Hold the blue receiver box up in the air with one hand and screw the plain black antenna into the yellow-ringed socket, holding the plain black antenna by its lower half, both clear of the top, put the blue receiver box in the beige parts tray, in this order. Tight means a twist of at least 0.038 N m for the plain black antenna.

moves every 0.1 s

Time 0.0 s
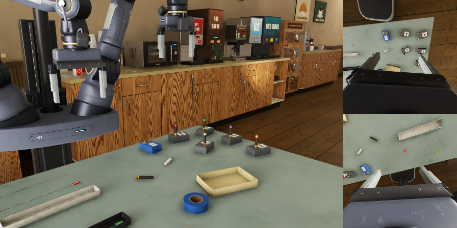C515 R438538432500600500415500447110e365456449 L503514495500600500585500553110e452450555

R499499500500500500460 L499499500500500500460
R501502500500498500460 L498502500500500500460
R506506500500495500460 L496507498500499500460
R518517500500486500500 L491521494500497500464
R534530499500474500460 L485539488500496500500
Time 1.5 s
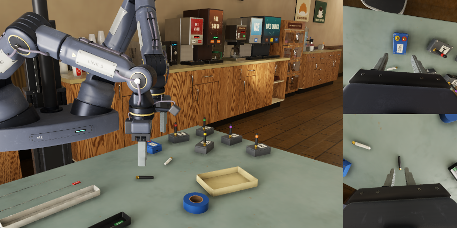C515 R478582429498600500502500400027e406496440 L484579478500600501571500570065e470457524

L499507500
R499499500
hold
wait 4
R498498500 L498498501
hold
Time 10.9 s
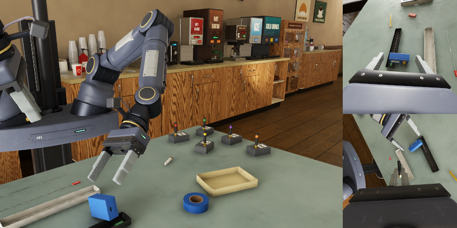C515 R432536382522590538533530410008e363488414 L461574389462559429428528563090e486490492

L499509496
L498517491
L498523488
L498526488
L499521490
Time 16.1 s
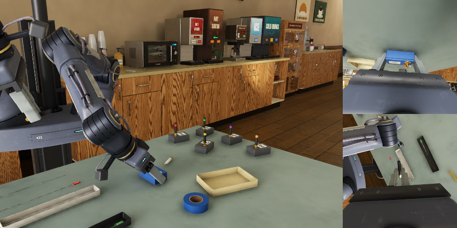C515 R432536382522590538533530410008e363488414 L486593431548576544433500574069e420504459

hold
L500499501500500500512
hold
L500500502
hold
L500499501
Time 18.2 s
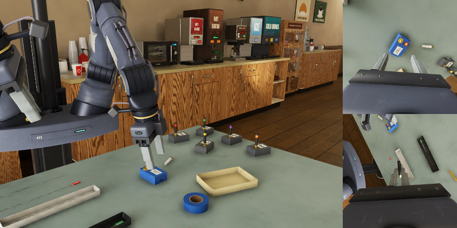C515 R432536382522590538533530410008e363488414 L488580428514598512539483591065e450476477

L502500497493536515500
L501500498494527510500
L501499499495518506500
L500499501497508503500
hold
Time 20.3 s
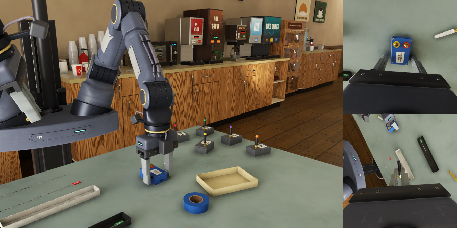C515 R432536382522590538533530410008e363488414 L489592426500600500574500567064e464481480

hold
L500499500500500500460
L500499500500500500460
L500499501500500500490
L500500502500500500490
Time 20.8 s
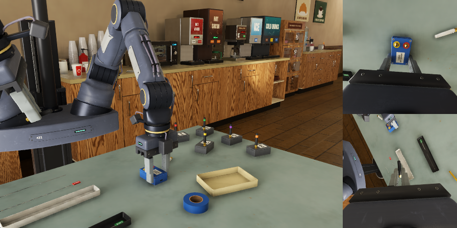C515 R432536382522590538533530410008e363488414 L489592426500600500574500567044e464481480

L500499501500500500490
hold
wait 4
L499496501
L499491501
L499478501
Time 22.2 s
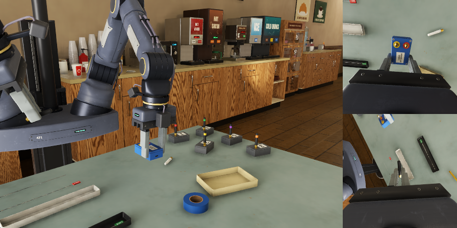C515 R432536382522590538533530410008e363488414 L484572423491600499574507567044e463473486

R503500504 L465483480497502527500
R508501507501501500500 L463491478496503530500
R518503515503501500500 L463495478496503531500
R527505522505501500500 L463496478496502532500
R534507529506500500500 L463495478496502532500
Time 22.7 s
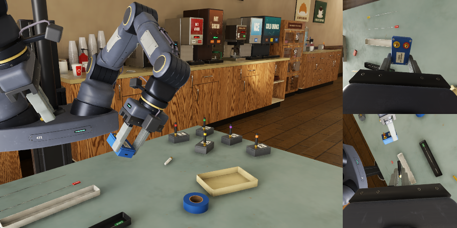C515 R439537387523588541532533411008e367489415 L466567412444583496563546562044e474487483

R535508530508501499500 L464495479495502531500
R532510531511501497500 L466495480495501529500
R525512529514501495500 L472495483496500525500
R517514526515500494500 L481495488497500517500
R511513521515500493500 L489497494498500509500
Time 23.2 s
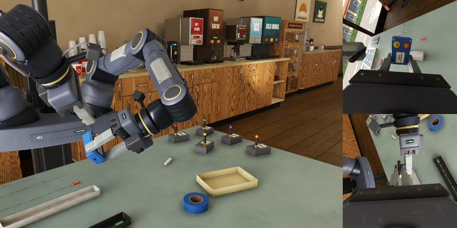C515 R454543401527577558533549419008e374497414 L451564403413549493537574557044e480506477

R506508514511500494500 L496498499499500503500
R502504508506500497500
hold
L499500501
hold
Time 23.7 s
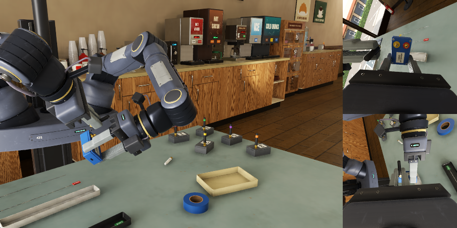C515 R455546405531569566536555425008e373501412 L451564402412547492535575556044e480507476

hold
R500501503
R501504505
R504509509e499507498
R505513512e499507497
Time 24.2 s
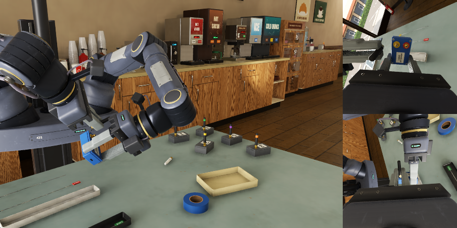C515 R456548407531569565536555425008e373501411 L450564402412547492535575556044e480507476

R504513512
R502510510
R500506506
hold
hold
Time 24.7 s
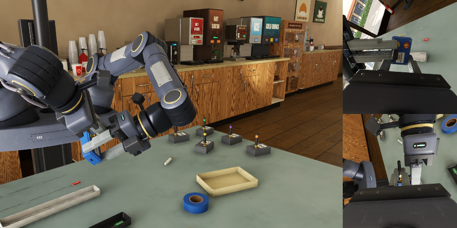C515 R458552410531569566536555425008e372502411 L450564402412547492535575556044e480507476

hold
R498499500
hold
R498500500
R497500501
R497501501
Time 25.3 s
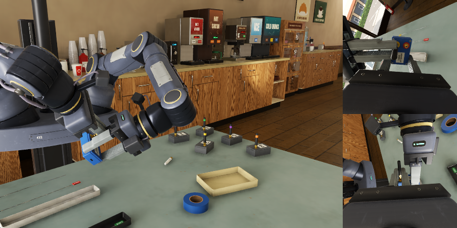C515 R457552410531569566536555425008e371502411 L450564402412547492535575556044e480507476

R497500501
R497500501
R497500500
R497500500
R497500501
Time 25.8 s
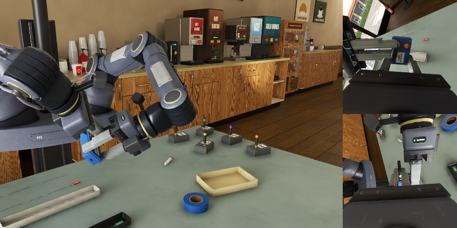C515 R456553410531569566536555425008e370502410 L450564402412547492535575556044e480507476

R498500501
hold
hold
R498500501499500500500 L500500502503498501500
R498500501498501500500 L500501504508496501500
R498499501496502499500 L501502507518491501500
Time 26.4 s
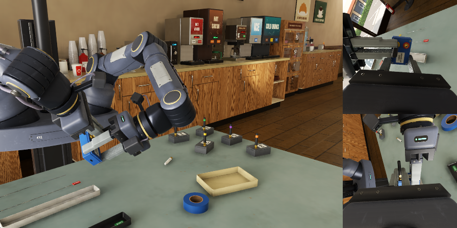C515 R455553410531570565536554424008e369501410 L450565402412547492533572561044e480507476

R498499501494503499500 L502503511527486502500
R499500501493504499500 L501504514533482503500
R499500501492504500500 L501503515534481504500
R499499501492504500500 L500501516536481504500
R499499501492504499500 L499499516536481503500
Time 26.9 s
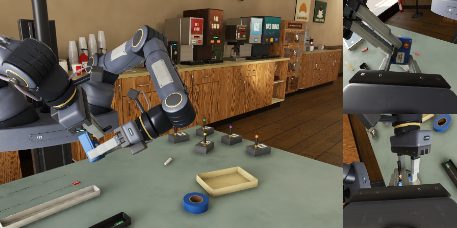C515 R455553410536577554531544416008e364494412 L451567408412547492507528596044e480502479

R499499501492504499500 L498497515536481503500
R498499500491505499500 L497495515536481503500
R499499501491504499500 L496493514536481504500
R499499501492504499500 L495492513536481503500
R499500501492504500500 L495490512536480503500
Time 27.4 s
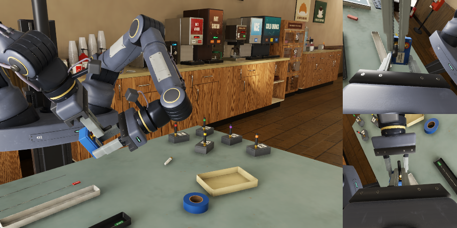C515 R455553410541582539525531408008e360487414 L449565415412547492474466590044e478493481

R499499501492504500500 L494489510535481504500
R499499501492504499500 L494488508536481504500e487487499
R499499500492504499500 L493487506536481503500
R499499501492504500500 L493486504536481503500
R499500501492504500500 L493486503536480504500
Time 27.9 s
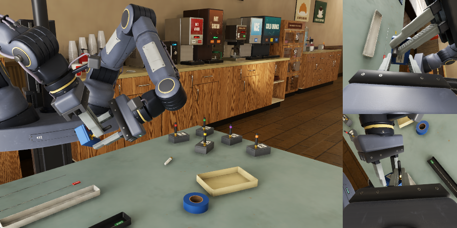C515 R455553410544587524518518403008e358480419 L446559419412547493454420539044e471485481

R499500501492504499500 L494487500534481503500
R499499501493504499500 L494488499531483503500
R499499501495503500500 L496491499522488502500
R499499501497501500500 L498494499513493501500
R501499501 L500497499506496501500
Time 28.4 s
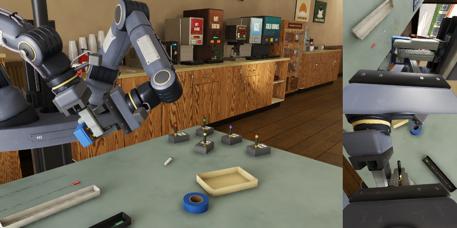C515 R455553410546588513513508401008e358475422 L443555419412547493454412490044e467482481

R501498501
hold
L499499501
hold
R500498501
R500498501500500500510
R500499501500500500507
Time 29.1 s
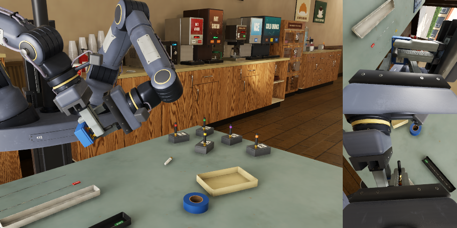C515 R456553410545588512513507401008e358475423 L444554418412547492454412486044e467482481

hold
hold
L499499501499501500500
R499500501501500500500 L500501502496503499500
R498500501502499500500 L501503502490505499500
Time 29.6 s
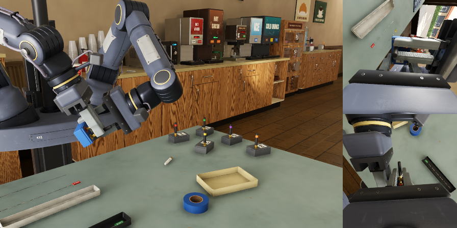C515 R456553410545588513513508401015e358475422 L443554418412547493454412488044e467482481

R498500501505498500500 L504507503478511498500
R498500501508496500500 L507511503466518497500
R499501501509495501500 L508514501458523496500
R500500501510495501500 L508515499455524496500
R500500502510495501500 L508514495455524496500
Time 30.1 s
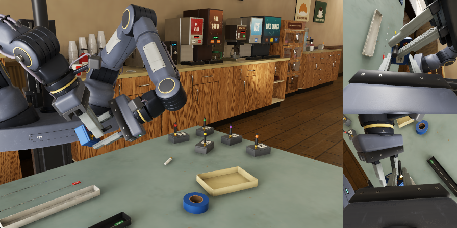C515 R456554410543586527519520404015e359481418 L447560418412547493456426552044e473487482

R499500502510495501500 L508513492454524496500
R499500501510494501500 L507512489454524496500
R500500502510494501500 L506509487454525496500
R500500502511495501500 L505506485453525496500
R500500502510495501500 L503504484454524496500
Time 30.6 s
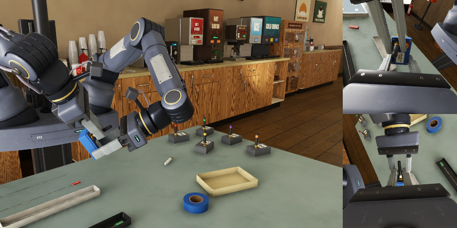C515 R456554410538580546527538412015e362490413 L450566412412547493489495599044e479497480

R499499501510495501500 L502501483454524496500
R499499502510494501500 L500498482453525496500
R499499502510495500500 L498494483456524496500
R499500502509495500494 L497493486460521496500
R499499501507496501500 L497494491470515497500
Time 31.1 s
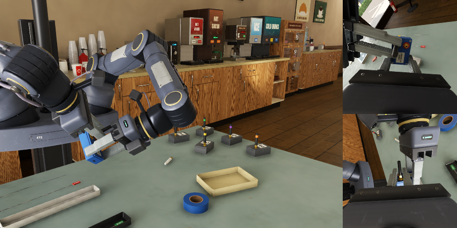C515 R455554410532571563535553422015e368499410 L451565403412547493529565570044e480506477

R500499501503498501494 L498496496483509499500
R500499502501499500500 L499497499492504500500
L499498500498501500500
R499499501500501500497 L500500502503498500500
R499500501498502500500 L500501504509495501500
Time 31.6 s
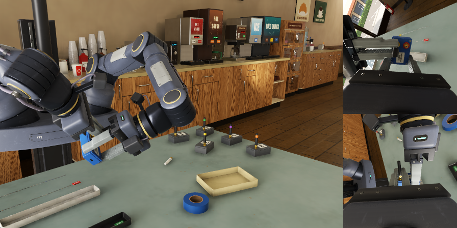C515 R456554410531569565536555425008e370501410 L450564402412547492535574558044e480507476

R500500501495503500497 L501503508520489502500
R499499501493503499500 L501504512530484503500
R499499501492504499500 L501503515537481503500
R499500501492505499500 L500502516539479503500e496486502
R500500501491505499500 L499500517539479503500
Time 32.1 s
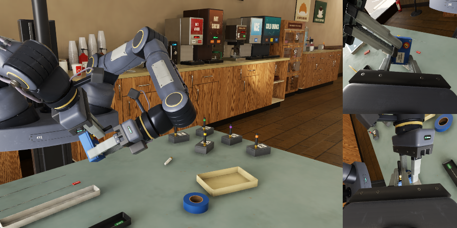C515 R456554410535576555531546417008e365495411 L451567408412547492511535593044e480502478

R500500501491505499500 L498498517541478503500
R499500500491505499500 L496495516540479504500
R499500500491505500500 L495493515540479504500
R499500501491505500500 L494490514541478504500
R500499501491505499500 L493489513540478504500
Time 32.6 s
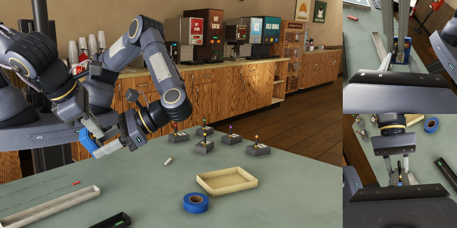C515 R456554410540583539524532408008e361486415 L449565415412547492474465590044e477493481

R499500501491505499500 L493487511541478503500
R500500501491505499500 L492486508540479503500
R500500501491505499500 L492485505540478504500
R499500501491504500500 L492485503539479504500
R500500501492504500500 L492485501538480503500
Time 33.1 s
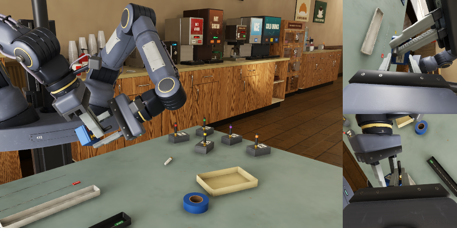C515 R456554410544587522517516403008e358478420 L446558419412547493453417530044e471485482

R500500501492504499500 L493486499535481503500
R499500501494503499500 L495490498525486502500
R499500501497502500500 L497494499514492501500
L499496500506496501500
hold
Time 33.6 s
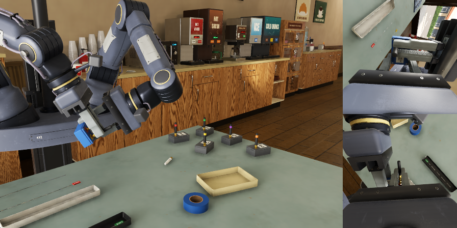C515 R456554410546588512512507401008e358474423 L443554418412547492454412486044e467482481

L500499500500500500500
hold
hold
R499499501500500500507
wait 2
L500499501
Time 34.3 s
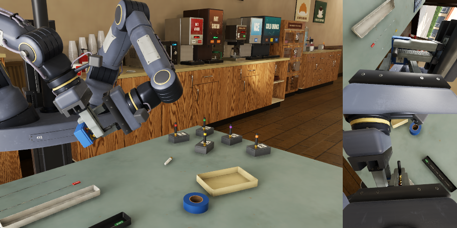C515 R456554410546588512512508401011e358474423 L443554418412547493454412485044e467482481

hold
hold
R500499501 L499500501499500500500
L500501502495502500500
R500500501502499500500 L501502502490506499500
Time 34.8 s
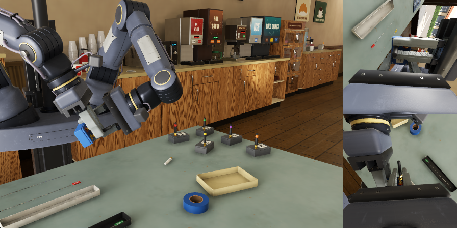C515 R456554410546588513512508401015e358474423 L444555418412547492454412490044e467482481

R499500501505497500500 L504507503478512498500
R499499501508496500500 L506512503466518497500
R500499501509495501500 L507514502458522497500
R500499502510494501500 L508515499455524496500
R500499502510494501500 L508515495454525496500
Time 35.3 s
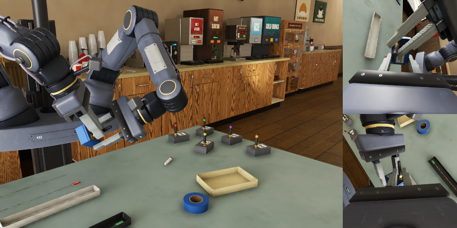C515 R456554410543586529520522405015e359481418 L447561418412547492458431560044e474487482

R499499501510495501500 L508513491454524496500
R499499501510495501500 L507511489454524496500
R499500502511495501500 L506509487454524496500
R499499502510494500500 L504506485454524496500
R499499502510494500500 L503503484454524496500
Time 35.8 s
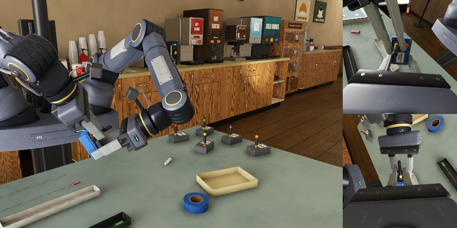C515 R455554410538579548529539413015e362490413 L451566411412547492493503600044e480498480

R499499501510495501500 L502500483454524495500
R500499502510495501500 L500498482454524495500
R500499502509495501500 L498495484456523496500
R499499502509495501494 L497494486460522497500
R499500501507496501500 L498494491471516498500
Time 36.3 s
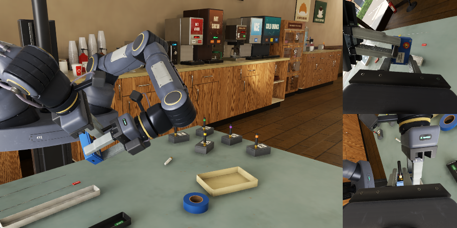C515 R455554410532570564535554423015e368499411 L451565403412547493531569565044e481506477

R499500501504498500494 L498496495483509498500
L498497499492504499500
L499498501498501500500
R500499501499500500497 L500499502503498501500
R500499501498501500500 L501501504509495501500e497499498
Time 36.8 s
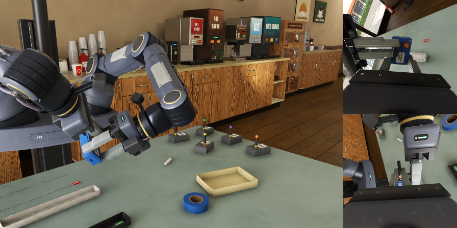C515 R456554410531569565536555424008e370501410 L450565402412547492534573559044e480507476

R500499501495502500497 L501503508520490502500
R499499501493504499500 L500504512530484502500
R499499501492505499500 L500504515537480503500
R499499501491505499500 L500502517539479503500
R500500500491505499500 L499501517540479503500
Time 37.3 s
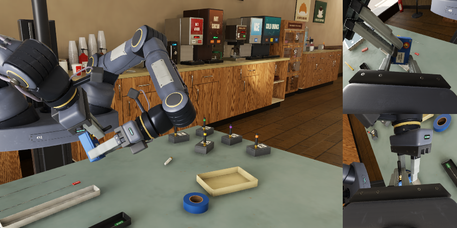C515 R456554410536577553531544415008e365494412 L451567409412547492506528596044e480502478

R500500501491505499500 L498498517540479503500
R499500500491504499500 L496496516540479504500
R499499500491504500500 L495493515540478504500
R499499501491505499500 L494491514540478503500
R499499501491505499500 L494489513540479503500
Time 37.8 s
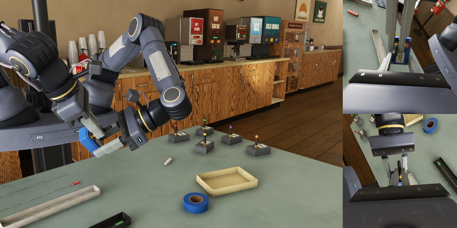C515 R456554410541583537524530407008e361486415 L449564416412547492470458586044e477493481

R499499501491505499500e494489506 L492488511540479504500
R500500500491505500500 L493487508540479504500
R500500501491505499500 L492486506541478504500
R499499501491505499500 L492485503540478503500
R499499501492504499500 L492485501538480503500
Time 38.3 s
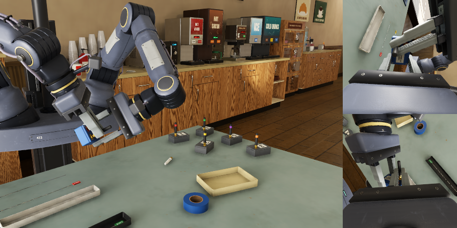C515 R456554410545587520516514402008e358479419 L445558419412547492452415523044e471484482

R500499501493504500500 L493486499535481503500
R500500501495503500500 L495490498526486503500
R500500501496502500500 L497494499515492502500
L498498499506497501500
R499499501 L499498500
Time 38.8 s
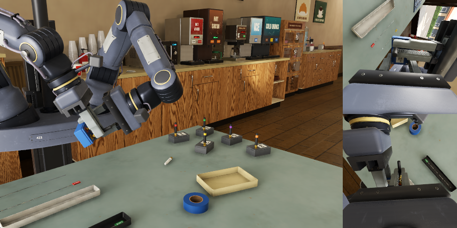C515 R456554409545588512512507401008e358475423 L444554418412547493455412485044e467482481

hold
hold
R500499501500500499507
hold
hold
hold
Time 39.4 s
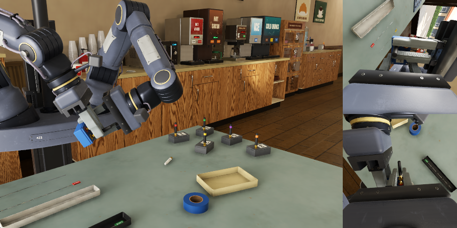C515 R456554410546588512512507401015e358475423 L443554418412547493455412486044e467482481

R499500501501499500500 L500500502497501499500
L501502502493503499500
R499499501503498501500 L502505503484508499500
R500499501506497501500 L505510503472515498500
R500499501509496501500 L507513502462521496500
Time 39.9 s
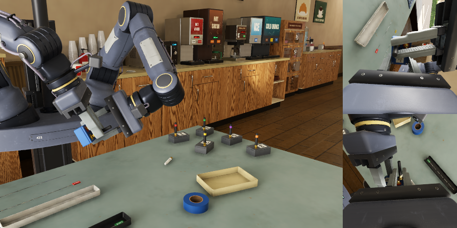C515 R456554410545588519515513402015e358477421 L445557419412547492453414518044e470483482

R499500502510495500500 L508515500456523496500
R499499501510494500500 L508515497454524496500
R499499502510494501500 L508514494454524496500
R499499501510494501500 L507512491454525496500e510521494
R499499502510495501500 L506510488454524496500
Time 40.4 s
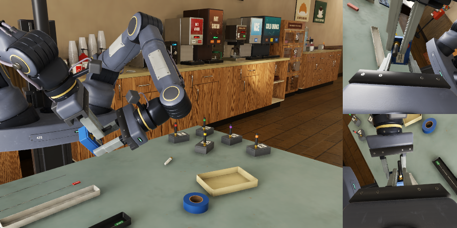C515 R455554410541583538525531408015e360485415 L449565416412547493473463589044e477492481

R500499501510495501500 L505507485454524496500
R500500502511495501500 L505505484453525496500
R500500502511494501500 L503502483454525496500
R499499501510494501500 L501500482454524496500
R499499502509495501500 L499496483456523496500
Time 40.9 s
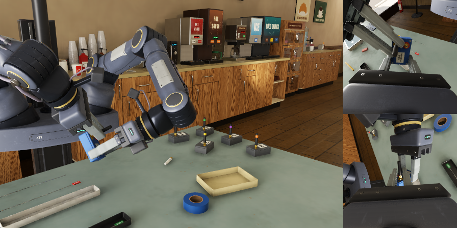C515 R456554410534575557532547418015e365495411 L451567407412547493514541590044e480503478

R499499502509495501500 L497494485457523496500
R499499502508496500494 L497493488464519497500
R499499501505497500500 L498495493476512498500
R499499501502499500494 L499496498488506499500
L499498500
